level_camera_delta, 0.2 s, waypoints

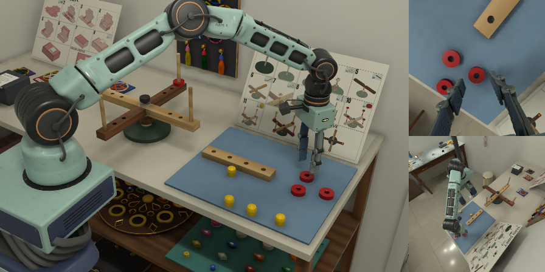R 285 758 1074, 1 100 0, -36 0 93, 52. Base. Camera 1610, 0 54 84, 100 0 0

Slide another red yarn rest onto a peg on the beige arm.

R500515500500500500500 B500500500
